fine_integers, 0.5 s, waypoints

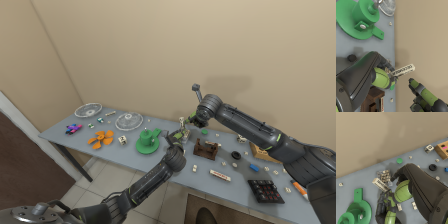R 563 71 210, 11 61 -79, 74 -58 -34, 20, tips 15 23 124, 15 71 125, 6 43 75, -10 40 66, -22 38 60. L 551 98 152, 93 -38 -2, -29 -75 60, 6, tips 16 -32 124, 16 -60 125, 7 -45 62, -10 -43 56, -22 -42 51. Base. Head 17 36. Camera 106 48 601, 77 23 -59, 30 -95 1
56322,7073,21020,-23439,-9914,-4769,1956,1512,2268,12448,1545,7112,12531,628,4336,7458,-980,3995,6604,-2161,3847,5954,55080,9840,15191,18461,2315,15812,554,1569,-3211,12408,1553,-6028,12525,676,-4502,6248,-1000,-4300,5574,-2178,-4165,5099,0,0,0,3054,6298

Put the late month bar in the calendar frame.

56523,7765,20220,-23440,-9910,-4771,1978,1518,2351,12450,1514,7143,12566,623,4337,7511,-987,4013,6681,-2105,3874,5990,55087,9851,15266,18460,2316,15815,0,1628,-4207,12141,1754,-4983,12162,673,-4507,6245,-1013,-4328,5555,-2132,-4137,5137,56,-6,1,3051,6279
